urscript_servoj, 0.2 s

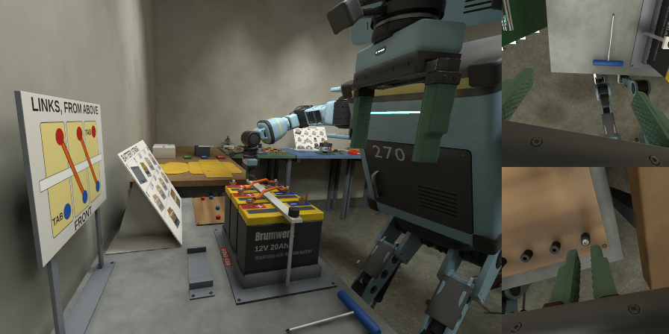R joints 116 108 -110 109 83 -70 16, 276 -596 71, -1 -1 -100, -23 -97 1, 13. L joints 139 40 -93 105 109 -96 46, 470 176 334, -1 0 -100, -34 -94 0, 110. Torso joints 395. Base. Camera 751 364 352, -44 -88 -19, -90 44 5
servoj([2.0215, 1.8798, -1.9248, 1.9042, 1.4433, -1.2153, 0.2831]) # right
rq_move(224) # right
servoj([2.4320, 0.6969, -1.6263, 1.8373, 1.9067, -1.6777, 0.8002]) # left
rq_move(1) # left
set_torso([0.395])
set_base([0.000, 0.000, 0.0000])

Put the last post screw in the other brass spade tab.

servoj([2.0101, 1.8621, -1.9465, 1.8908, 1.4390, -1.1826, 0.2900]) # right
set_base([0.000, 0.000, 0.0002])
